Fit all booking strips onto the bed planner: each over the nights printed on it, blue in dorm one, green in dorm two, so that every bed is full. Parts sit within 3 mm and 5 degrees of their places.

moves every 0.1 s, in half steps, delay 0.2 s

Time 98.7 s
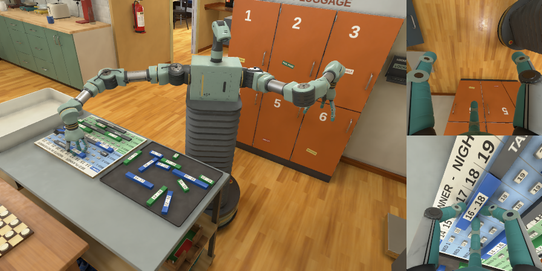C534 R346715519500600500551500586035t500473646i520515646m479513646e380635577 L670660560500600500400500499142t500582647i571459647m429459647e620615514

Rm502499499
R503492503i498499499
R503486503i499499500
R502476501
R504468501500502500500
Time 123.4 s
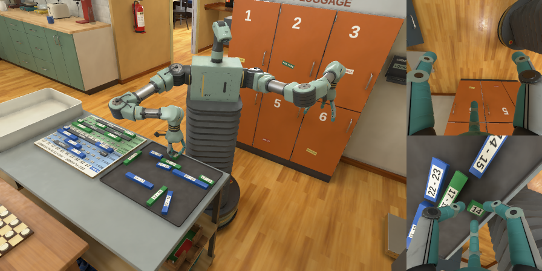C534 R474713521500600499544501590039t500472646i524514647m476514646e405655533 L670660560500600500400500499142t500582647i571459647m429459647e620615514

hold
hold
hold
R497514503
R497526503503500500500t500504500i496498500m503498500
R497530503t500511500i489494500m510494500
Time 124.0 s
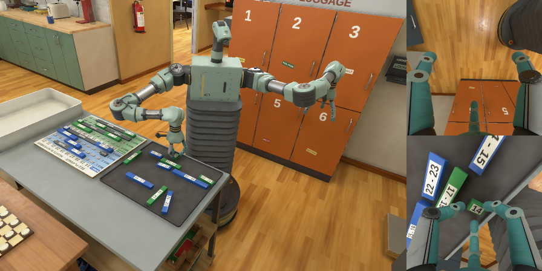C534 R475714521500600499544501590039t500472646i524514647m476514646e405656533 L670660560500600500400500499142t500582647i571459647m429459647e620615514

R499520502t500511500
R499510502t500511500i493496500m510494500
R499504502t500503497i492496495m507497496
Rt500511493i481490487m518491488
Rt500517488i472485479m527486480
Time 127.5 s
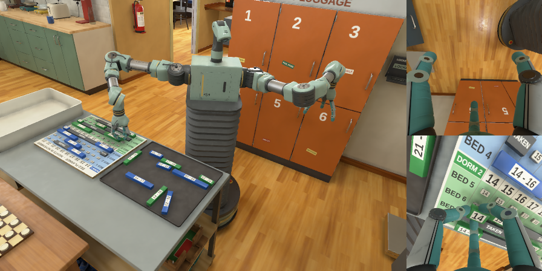C534 R398709548501600500414501552020t500484644i517508645m483509645e380622610 L670660560500600500400500499142t500582647i571459647m429459647e620615514

R504522498
R503516500500502500500
R503508503
R502504501t500510496i477490487m522490487
Rt500503499i491497497m509497497
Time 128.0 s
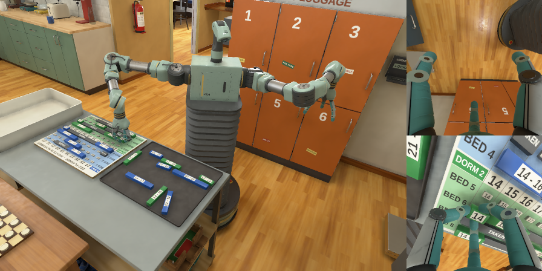C534 R398713547501600500415500553020t500484644i517508645m483509645e380623608 L670660560500600500400500499142t500582647i571459647m429459647e620615514

R500500503t500499500i501500500m500501500
Rt500499499i501501500m499502500
R500498503t500497499i502502499m498502499
Rm498501499
Rt500498500i501501499
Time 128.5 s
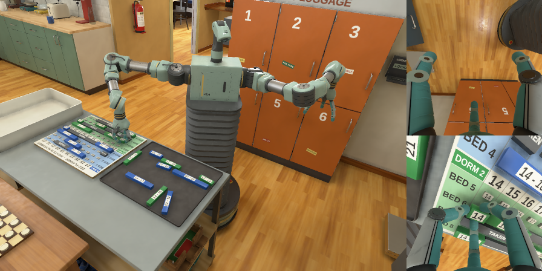C534 R398714547501600500415500553025t500481644i519510646m481510646e380623607 L670660560500600500400500499142t500582647i571459647m429459647e620615514

hold
Rt500498501i502501501m499501501
Rt500497502i502502501m498501501
R502492501t500496502i502502501m498502501
R502486501t500496502
R502476501t500497501
R503470500t500495500i504503500m496502500
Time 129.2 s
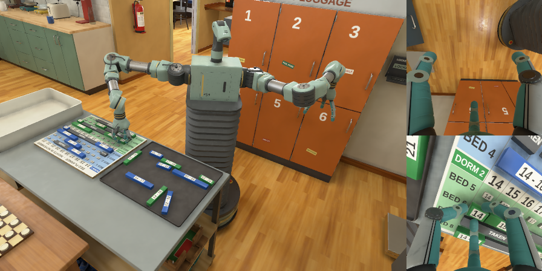C534 R398713547501600500415500553033t500476646i522512646m478512646e380623608 L670660560500600500400500499142t500582647i571459647m429459647e620615514

R512470495500506500500t500494500i505503500m495503500
R527474484500512500500
R554480468500526500500
R583486450500538500500
R606490432500548500500
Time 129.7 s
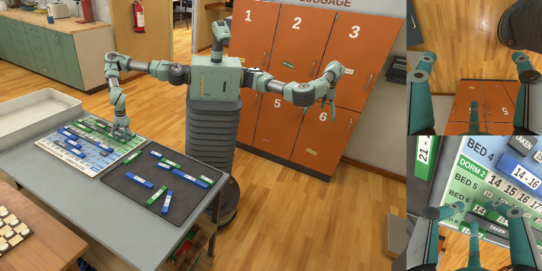C534 R401708545500600500418500557045t500469647i526515646m473515646e379623606 L670660560500600500400500499142t500582647i571459647m429459647e620615514

R622494423500556500500
R630496419500560500500
R633498419500562500500
R633498419500562500500e543548331
R631496418500562500500e560542332
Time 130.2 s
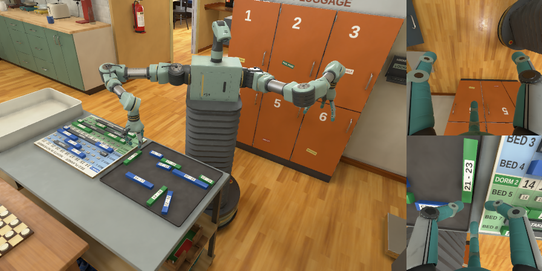C534 R427707528500600500447500585046t500469647i527515646m473516646e380635575 L670660560500600500400500499142t500582647i571459647m429459647e620615514

R630496416499560502500
R631496418500560500500
R633498419500562500500
R632498421500562500500
R630500419497562500500
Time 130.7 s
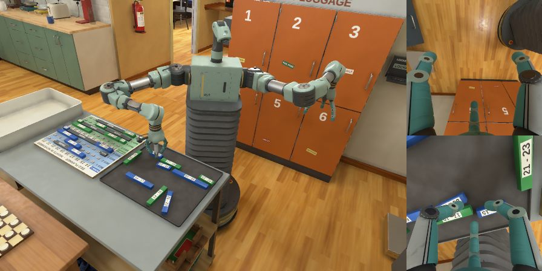C534 R457706509500600500493499600046t500469647i527515646m473516646e398644538 L670660560500600500400500499142t500582647i571459647m429459647e620615514

R627504420497560500500
R619512426498554499500
R603518436500548500500
R576528455500536500500
R549530471498524499500
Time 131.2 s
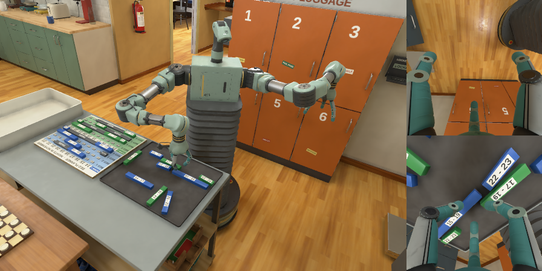C534 R486708490499600501539500592046t500469647i527515646m473516646e425652516 L670660560500600500400500499142t500582647i571459647m429459647e620615514

R522522487
hold
R499500502
hold
hold
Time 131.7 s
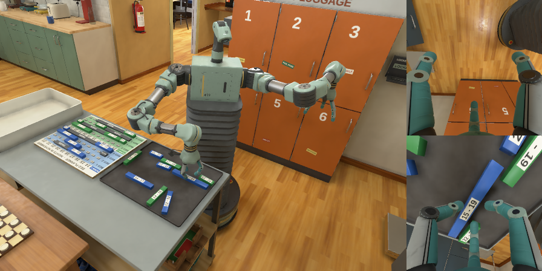C534 R495713484500600501552500585046t500469647i527515646m473516646e432656514 L670660560500600500400500499142t500582647i571459647m429459647e620615514

hold
hold
hold
R496496502
hold
hold
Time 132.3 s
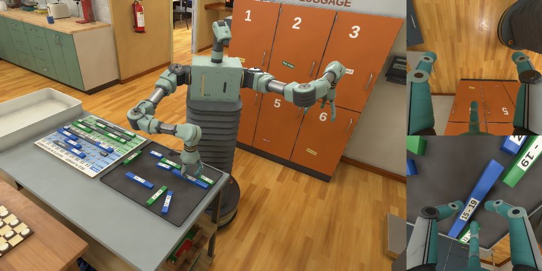C534 R495713484500600500552500586046t500469647i527515646m473516646e431656514 L670660560500600500400500499142t500582647i571459647m429459647e620615514

R497498503
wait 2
R497512503
R496526505499502502500t500504500i497498500m503498500
R496530505t500512500i490495500m509494500
R496522502t500512500i490495500m509495500
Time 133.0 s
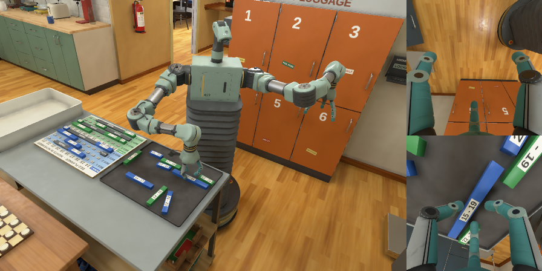C534 R495715484500600500552500585045t500469647i526515646m473515646e431657514 L670660560500600500400500499142t500582647i571459647m429459647e620615514

R497510500t500512500i490494500m510495500
Rt500502499i497497500m501499500
Rt500510495i491492495m509492495
Rt500518490i482486487m517486488
Rt500523488i477483483m523483484
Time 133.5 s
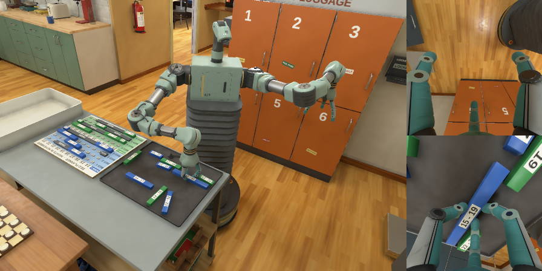C534 R494718484499600500552501585029t500477647i518513647m481513647e431658515 L670660560500600500400500499142t500582647i571459647m429459647e620615514

Ri479485485m521485486
R499492504i485485489m516486489
R499484504i489486491m511486491
R499470502
R496456502
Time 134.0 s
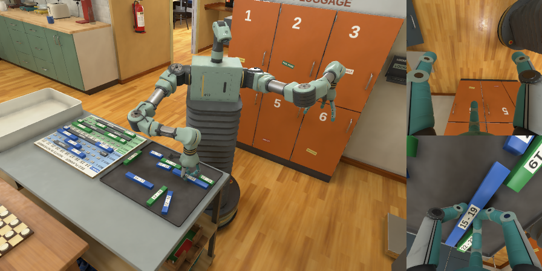C534 R494718484499600500552501585017t500478647i506512641m493512641e431658515 L670660560500600500400500499142t500582647i571459647m429459647e620615514

R485448505
R470448511
R441456523
R410466534
R383480544
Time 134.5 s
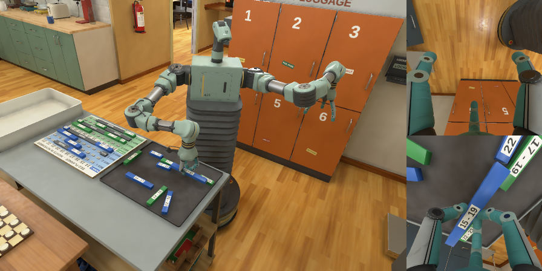C534 R490708486499600500552501585017t500478647i506512641m493512641e426652515 L670660560500600500400500499142t500582647i571459647m429459647e620615514

R366490551501500498500
R359496553
R358498555
R359498553500498500500
R359498553
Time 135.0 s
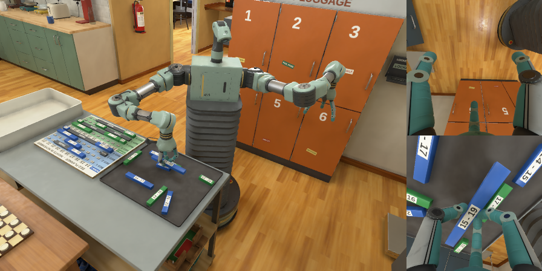C534 R460705497500600500552500585017t500478647i506512641m493512641e401647535 L670660560500600500400500499142t500582647i571459647m429459647e620615514

R359498553
R358498555
R358498555
R359498553
R359496553
